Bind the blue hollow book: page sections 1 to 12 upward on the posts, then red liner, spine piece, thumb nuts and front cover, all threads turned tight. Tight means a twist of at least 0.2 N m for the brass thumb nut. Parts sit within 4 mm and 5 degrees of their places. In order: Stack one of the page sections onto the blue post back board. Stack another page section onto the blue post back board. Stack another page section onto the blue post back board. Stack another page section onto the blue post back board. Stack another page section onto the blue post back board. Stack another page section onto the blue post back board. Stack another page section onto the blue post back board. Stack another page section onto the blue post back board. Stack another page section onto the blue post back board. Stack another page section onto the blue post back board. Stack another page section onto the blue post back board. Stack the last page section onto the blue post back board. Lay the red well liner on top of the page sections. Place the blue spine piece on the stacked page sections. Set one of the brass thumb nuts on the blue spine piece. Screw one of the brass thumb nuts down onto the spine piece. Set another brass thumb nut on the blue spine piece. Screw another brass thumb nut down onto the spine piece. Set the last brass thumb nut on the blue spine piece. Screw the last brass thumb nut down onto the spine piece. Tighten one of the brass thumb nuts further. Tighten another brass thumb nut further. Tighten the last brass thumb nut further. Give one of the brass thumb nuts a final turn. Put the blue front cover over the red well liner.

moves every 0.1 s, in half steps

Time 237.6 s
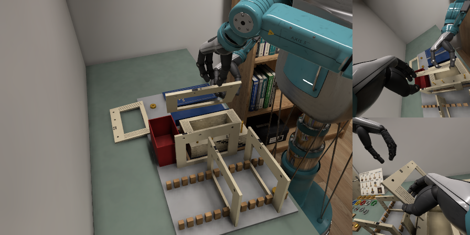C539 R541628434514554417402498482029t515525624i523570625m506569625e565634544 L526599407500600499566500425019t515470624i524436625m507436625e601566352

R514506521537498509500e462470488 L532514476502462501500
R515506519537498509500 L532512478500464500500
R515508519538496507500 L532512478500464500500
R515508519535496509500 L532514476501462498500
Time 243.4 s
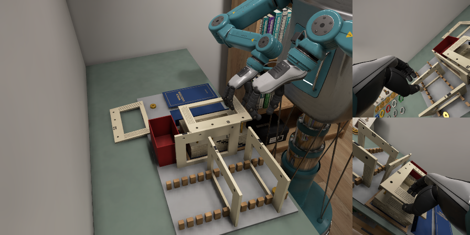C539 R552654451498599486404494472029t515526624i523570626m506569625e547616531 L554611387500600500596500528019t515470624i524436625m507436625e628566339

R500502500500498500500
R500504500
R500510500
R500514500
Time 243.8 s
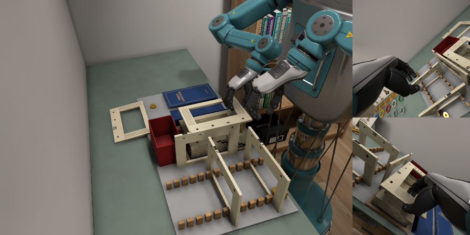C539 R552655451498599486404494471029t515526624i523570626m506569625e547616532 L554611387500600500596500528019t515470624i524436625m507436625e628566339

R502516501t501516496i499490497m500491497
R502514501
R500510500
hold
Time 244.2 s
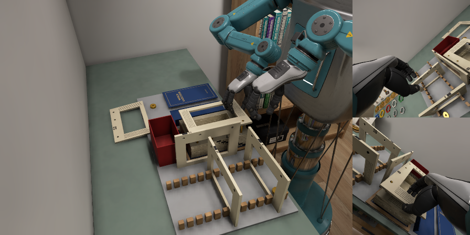C539 R552658451498599486404494471029t515526624i523569625m506569625e548618532 L554611387500600500596500528019t515470624i524436625m507436625e628566339

hold
R500500500
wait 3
R500508500 L506514502t500498500i499502500m500501500
R500520500 L511532503t500493498i499504499m500503499
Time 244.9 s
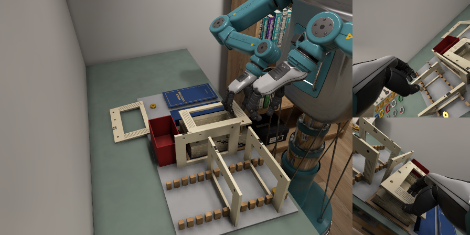C539 R552660451498599486404494471029t515525624i523569625m506569625e548618532 L555613387500600500596500528018t516469624i524436625m507436625e628566339

R500536500e505508504 L522558505t500498500i500502500m500501500
R500546500t500513497i499493498m500493498e507510504 L529580507t500501500
R502540501t500504499i500498499m500498499 L533592510i500499500
R500526500t500499500i500501500m500501500 L531592509
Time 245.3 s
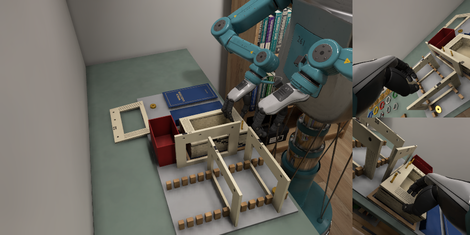C539 R553668451498599487404494471030t515525624i523570625m506570625e550620533 L561630389500600500596500528016t515468624i524438625m507437625e630573338

R500512500t500499500i500501500m500501500 L521582506
Rt500498500i500502500m500502500 L511568503
Rt500498500i500502500m500502500 L504548501
Rt500494500i500505500m500505500 L502532501
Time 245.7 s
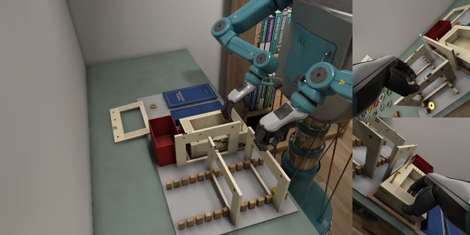C539 R552669451498599486404494471035t515522624i523572625m506572625e550621534 L563642389500600501596500528017t515469624i523437625m507437625e630579338

Rt500494500m500505500
R500498500 L500504500
R500488500
R500474500
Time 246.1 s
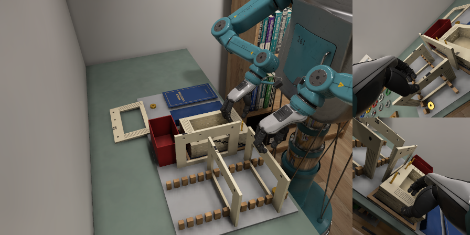C539 R553667451498599486404494471044t515517624i523576625m506577625e550621534 L563644389500600501596500528017t515469624i523437625m507437625e630580338

R500450500
R500428500i501500500e481472488
R500410500e476464482
R498400499e475460478
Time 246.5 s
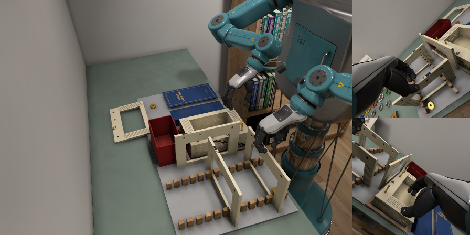C539 R552651451498599486404494471045t515517624i524576625m506577625e546616532 L563644389500600501596500528017t515469624i523437625m507437625e630580338

R498398501e478458477
R492404506502498501500e471442485
R477426520502494499500e471432518
R459450538504490499500e481440557
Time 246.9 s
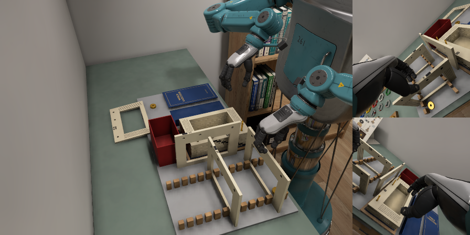C539 R549633454498599487405494468045t515517624i524576625m506577625e541604530 L563644389500600501596500528017t515469624i523437625m507437625e630580338

R443462556506486500500
R433464568506482500500
R428462570506482500500
R427462570506482500500
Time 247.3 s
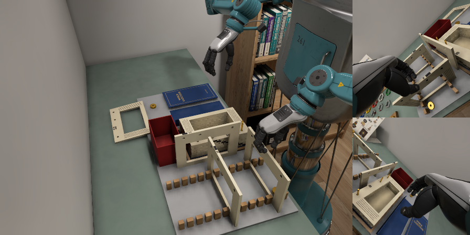C539 R537626467500600491409496458045t515517624i524576625m506577625e542595551 L563644389500600501596500528017t515469624i523437625m507437625e630580338

R427464570506482500500
R427464570506480500500
R428464570506480502500
R429464568506482502500
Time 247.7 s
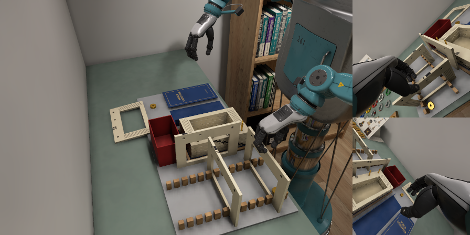C539 R520617484500600496417498444045t515517624i524576625m506577625e549587569 L563644389500600501596500528017t515469624i523437625m507437625e630580338

R432466567506482502500
R435468562506482502500
R450474547504488501500
R468484530502492501500
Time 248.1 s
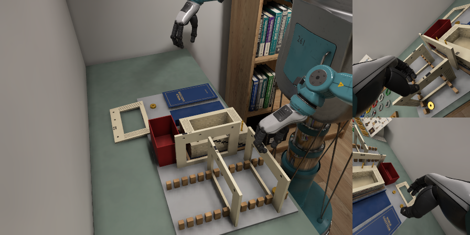C539 R508611496500600499424500435045t515517624i524576625m506577625e553583576 L563644389500600501596500528017t515469624i523437625m507437625e630580338

R485494514502496501500
hold
R500500500
hold
L500502500
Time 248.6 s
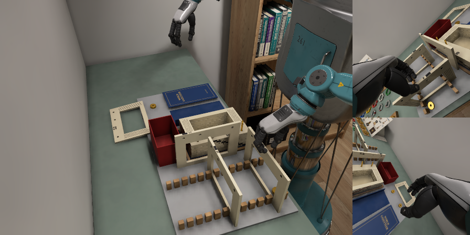C539 R507611497500600500425500434045t515517624i524576625m506577625e554583576 L563644389500600501596500528017t515469624i523437625m507437625e630580338

L500504500
L500510500498500501500
L500514500
L499516502
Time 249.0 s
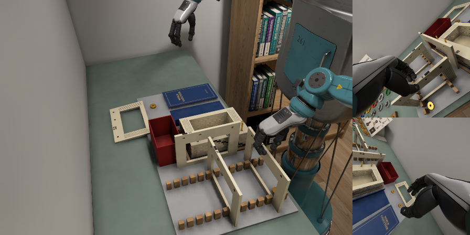C539 R507611497500600500425500434045t515517624i524576625m506577625e554583576 L563645389500600499596501528017t515469624i523437625m507437625e630581338

L498516499
L498516499
L500514500e493498502
L500512500t500498500i500502500m500503500
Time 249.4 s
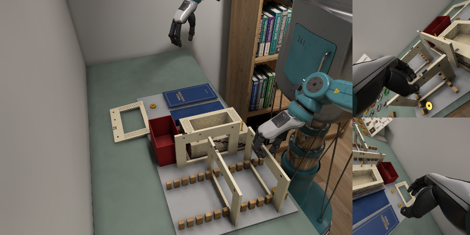C539 R507611497500600500425500434045t515517624i524576625m506577625e554583576 L563649389500600499596501528017t515469624i523438625m507437625e628582339

L500508500t500496500i500504500m500505500
Lm500505500
L500502500t500496500i500504500m500505500
R501500498 Lt500497500i500504500m500505500
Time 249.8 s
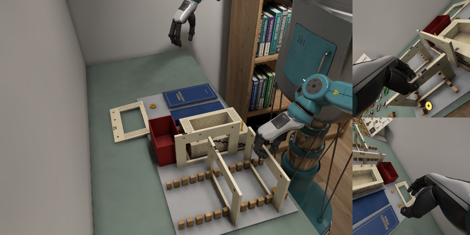C539 R507611497500600500425500434045t515517624i524576625m506577625e554583576 L563650389499600499596501528007t516465624i524442625m507443625e628582339

R502502492497504497500 Lt500497500i500504500m500505500
R507504483492508493500 Lt500501500i500504500m500500499
R511504470485512487500 Li500505500m500499499
R516506461478516483500 Lt500493498i500502499m499504498
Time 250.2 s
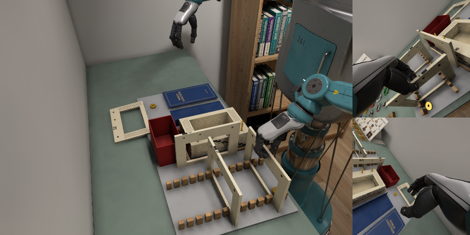C539 R509611492506599492420500440045t515517624i524576625m506577625e553584575 L563650389499600499596501528007t515466625i524446626m507444625e628582339

R518508455474520482500 L500498500t501485496i499504498m499508498
R518508453474522484500 L500494500t502479492i498506496m499510496
R520508454474520484500 L500482500t502481493i498507497
R520508454473520486500 L500466500i498508497m499510495
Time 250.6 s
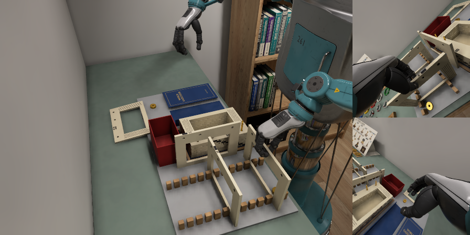C539 R513613481516594471412500453045t515517624i524576625m506577625e552588573 L563647389499600500596501528003t515463624i524445625m506445625e628581339

R520510454472520487500 L500446500
R520510454472520487500 L500428500
R520510454472520487500 L500414500
R520510454470522489500 L500408500
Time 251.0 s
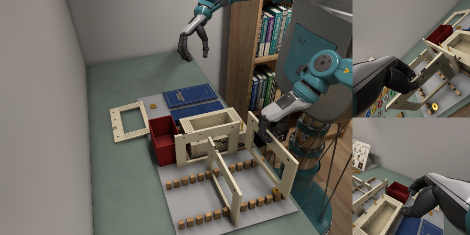C539 R518615470518585450406500466045t515517624i524576625m506577625e552593571 L563632389499600499596501528003t516463624i523445625m505446625e631576338

R522510455469522491500 L500406500
R522510455471520493500e502522494 L500406500e506456502
R523510453471520493500e503538484 L500406500
R523510453469520493500e506556475 L498406501
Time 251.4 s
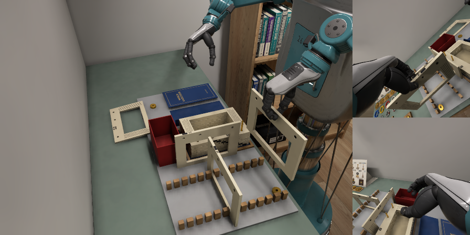C539 R522616459513571430402500481045t515517624i524576625m506577625e552600568 L563612389499600499596501528003t516463624i523445625m505446625e632568338

R523514453468522494500e509564471 L488416505501496498500
R523512453470522497500 L477432508500488500500
R523512453470520497500 L457462516500478500500
R523512453469520499500 L441488522500472500500
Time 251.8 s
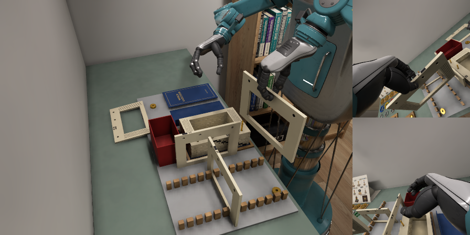C539 R527618449503553415400500496045t515517624i524576625m506577625e554614561 L556600392500600500592500538003t516463624i523445625m505446625e625560341

R523512453468520501500 L432500525500466500500t501483494
R523512453468522501500 L429504526500464500500
R523512451468522501500 L427504526500464500500
R524512449468522503500e557574436 L427504526500464500500e419480561
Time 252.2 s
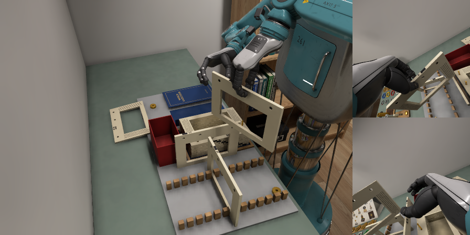C539 R530620439491534407400500510045t515517624i524576625m506577625e563631549 L543600397500600500581500558003t516463624i523445625m505446625e605556351

R525512451469520505500 L429502528499462502500
R525510451470520508500 L429502528498462501500
R522510448470522508500 L427504528499464502500
R519510443472520508500e571542424 L427504526499464502500
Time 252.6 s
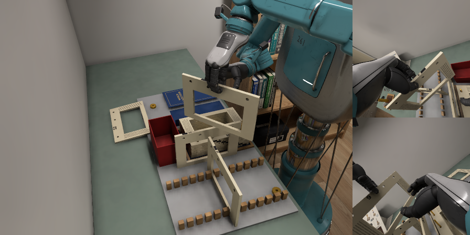C539 R535621427473510404404500527045t515517624i524576625m506577625e578644534 L525601404500600500559500580003t516463624i523445625m505446625e590554366

R510510434479514506500e547522422 L427504526499464502500e443498583
R497506428486510504500e524506422 L429502526500464500500e452488590
R488502438 L439502523499468502500e460494584
R487500452498502501500 L450500518499476502500e468506570
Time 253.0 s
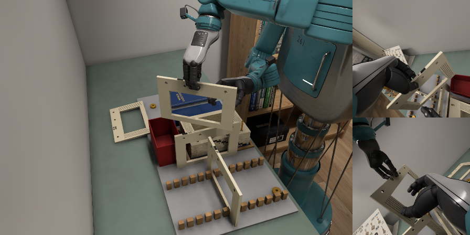C539 R534622413467501405405500533045t515517624i524576625m506577625e584647518 L512602409501600500537500593003t516463624i523445625m505446625e579553385

R491500474 L469500512499486502500t500483494e483506543
L484500505499492502500
hold
hold
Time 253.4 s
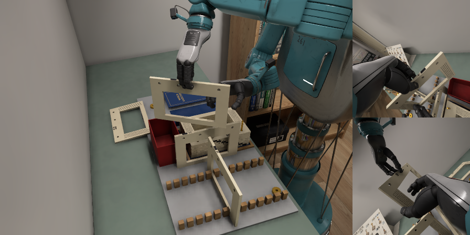C539 R533622411467500406406500533045t515517624i524576625m506577625e584646515 L509602410500600500532500595003t515463624i523445625m505446625e576554391

R500500500
hold
L500498500
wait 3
R499500496500498500500
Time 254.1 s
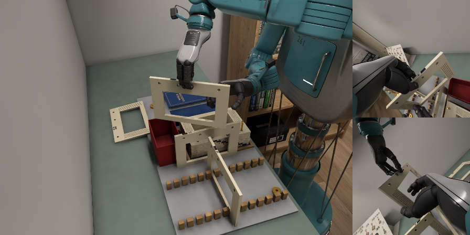C539 R533622411467500406406500533045t515517624i524576625m506577625e584646514 L508602410500600500532500595003t515463624i523445625m505446625e576554391

R495500490502494501500
R491502483502492501500
R490502478504490501500
R493500483502492501500
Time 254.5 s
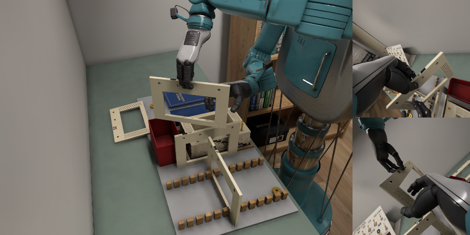C539 R532622407472502404404499528045t515517624i524576625m506577625e581645514 L508602410500600500532500595003t515463624i523445625m505446625e576554391

R497500491502494501500
hold
hold
R500500500
Rt501506500i500494500m500494500 Lt499483494m500510495
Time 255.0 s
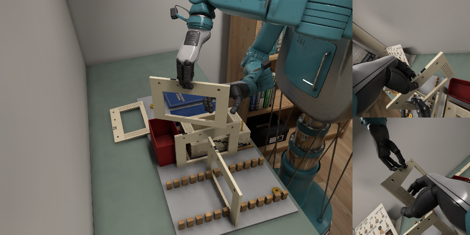C539 R531622406475502403403498525045t515517624i524576625m506577625e579644513 L508602410500600500532500595003t515463624i523445625m505446625e576554391

Rt501511500i500489500m500489500
Rt500512500i500488500m500488500
Rt500511500i500489500m500489500
Rt500503499i499498499m500499499
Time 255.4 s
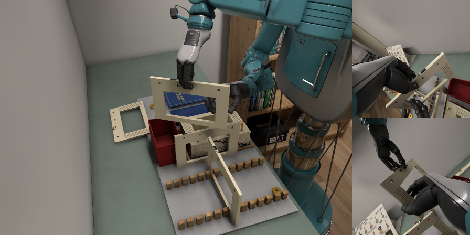C539 R531622406475502403403498525030t515523625i525568626m507568627e579644513 L509602410500600500532500595003t515463624i523445625m506446625e576554391

Rt501511497i498496498m500497497
Rt501518494i498493497m499494496
Rt501519495i499491498m499492497
Ri499489497m499490497
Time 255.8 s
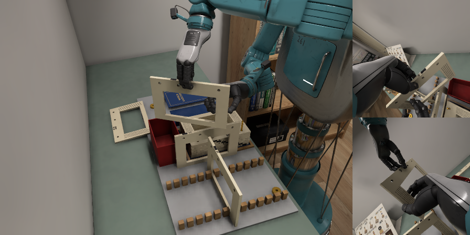C539 R531622406475502403403498525029t515525624i524569625m506569625e579644513 L508602410500600500532500595003t515463624i523445625m506446625e576554391

hold
hold
Rt502518495
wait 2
Rt501509498i499495499m500495499
Rt499500500i500500501m500499500
Rt500499500i500501500m500501500
Rt500499500i500501500m500502500
Rt500498500i500502500m500502500
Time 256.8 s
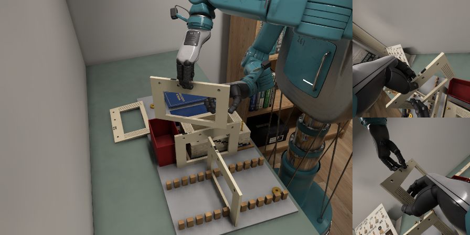C539 R531622406475502403403498525032t515522624i524570626m506570626e579644513 L508602410500600500532500595003t515463624i523445625m506446625e576554391

Rt500498500i500503500m500503500
Rt500494500i500507500m500506500
Rt500495500
Rt500497500
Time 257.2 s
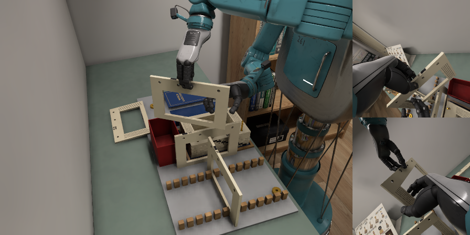C539 R531622406475502403403498525043t515518624i524576626m506575626e579644513 L508602410500600500532500595003t515463624i523445625m506446625e576554391

hold
hold
Lt501483494m499511494
hold
hold
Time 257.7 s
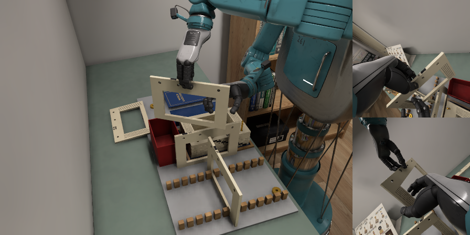C539 R531622406475502403403498525045t515517624i524577626m506576626e579644513 L508602410500600500532500595003t515463624i523445625m506446625e576554391

hold
hold
hold
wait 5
R501500498500502500500
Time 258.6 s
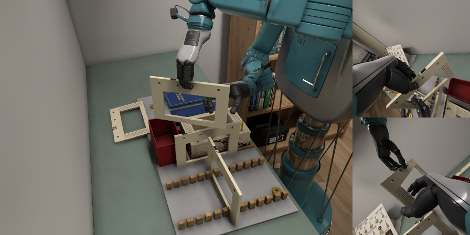C539 R531622406475502403403498525045t515517624i524577626m506576626e579644513 L508602410500600500532500595003t515463624i523445625m506446625e576554391

hold
R501500498498502499500
R499500498498502499500
Rt500507500i500493500m500494500
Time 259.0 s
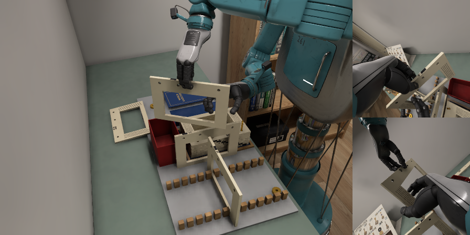C539 R531622406473502404404499527045t515517624i524577626m506576626e580644512 L508602410500600500532500595003t515463624i523445625m506446625e576554391

Rt500512500i500487500m500488500
Rt500513500i500486500m500487500
Rt500511500i500493499m500494499
Rt500506498i499496498m500497498
